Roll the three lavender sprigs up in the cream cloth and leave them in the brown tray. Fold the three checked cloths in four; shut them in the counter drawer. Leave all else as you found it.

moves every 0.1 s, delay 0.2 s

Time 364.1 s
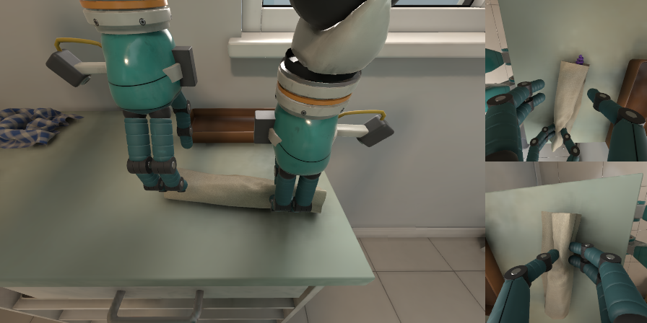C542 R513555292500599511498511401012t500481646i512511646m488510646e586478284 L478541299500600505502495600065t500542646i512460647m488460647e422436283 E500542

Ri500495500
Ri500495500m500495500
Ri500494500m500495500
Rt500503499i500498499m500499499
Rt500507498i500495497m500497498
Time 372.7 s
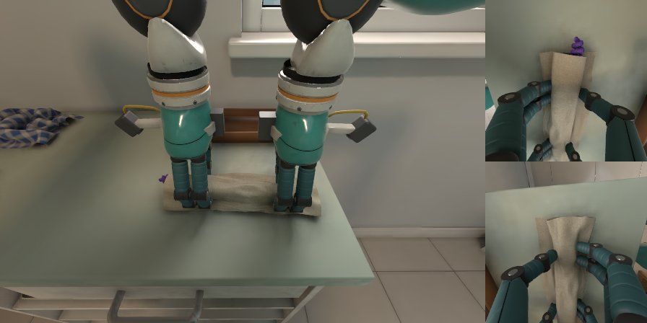C542 R515559296500600501498501400026t500479644i512523646m488522646e586480283 L484558301500600502502498600035t500526645i512474646m488473647e430449288 E500542

Lm500505499
Lt500495499
Rm500498500
Li500503500m500505499
Lt500496499
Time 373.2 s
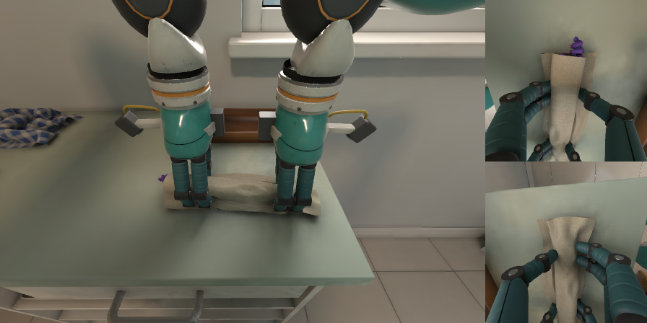C542 R515559296500600501498501400025t500480644i512522646m488521645e586480283 L484558301500600502502498600032t500524645i512477646m488475646e430449288 E500542

R500500500501500500500t500504500i500496499
R500499500 L500499500
R500498500501500500500 L500497500501500500500t500495499
R500497500502500500500t500504499m500497500 L500496499502500500500
R500497500503500500500i500495499 L500497499503500500500i500502499
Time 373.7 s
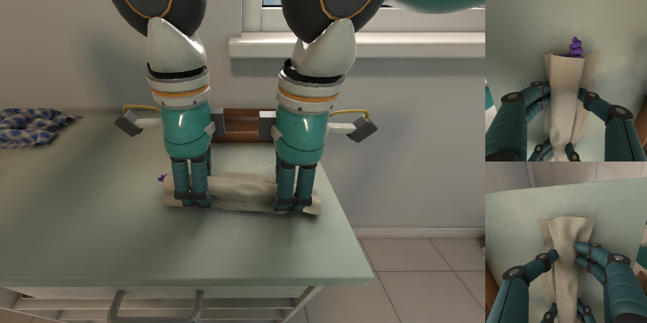C542 R515558296500600502498502400024t500480645i512522646m488521646e586480283 L483557301500600502501498600030t500524645i512478646m488475646e430448288 E500542

R500497501503500500500t500505499 L500497499503500500500m500505499
R500496500504500500500e501494500 L500497498504500500500e505491498
R500496499505500500500m500497499e501494500 L500496498505500500500i500502500
R500496499506500500500i500496499 L500496497506500500500t500496499i500502500
R500497497507500500500t500505498i500496499m500496499 L499498495507500500500i500502500
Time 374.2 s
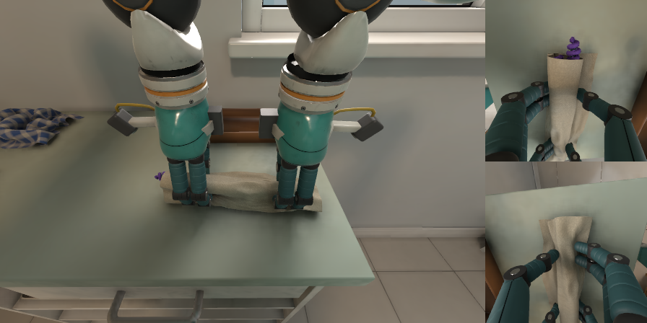C542 R515557297500600509498509400022t500481645i512520646m488521646e587478283 L484556300500600509502491600027t500522645i512479646m488477646e431445288 E500542

R499496497508500500500 L500496495508500500500m500504500
R500496497509500500500 L500496495509500500500i500502500
R500497497509500500500i500498500 L499497495509500500500
R500498497509500500500m500498500 L499497495508500500500t500496499m500504499e505498500
R499498497508500500500t500501500m500498500 L500497496507500500500e506498500
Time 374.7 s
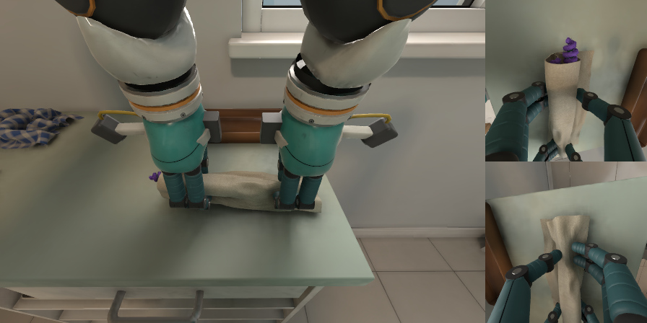C542 R515555295500597523499523403014t500486644i512516645m488518646e587477283 L483554298500597523501477597025t500521645i512480646m488478647e433442287 E500542

R500498497506500500500i500499500 L500498497506500500500i500503499m500504499
R500498498504500500500t500501500i500499500 L500498498504500500500
Rt500501500m500498500 L500500499502500500500
Rt500501500i500499500
Rt500501500i500499500 L500500499
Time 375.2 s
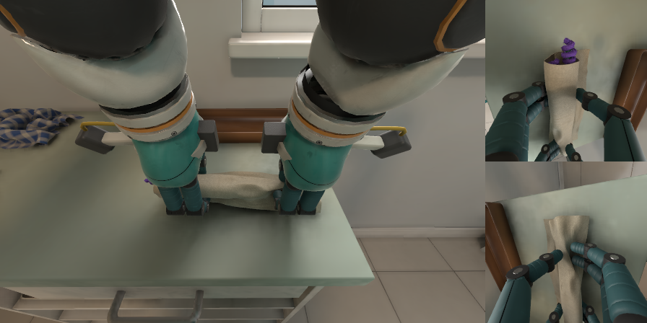C542 R515553294500594534498534406012t500487643i512515645m488516646e587478283 L483552297501594534501466594024t500521645i512480646m488478646e435441287 E500542

Rt500501500i500498500
Rt500501500m500498499
Rt500501500
Rt500501500
Rt500501500i500499500
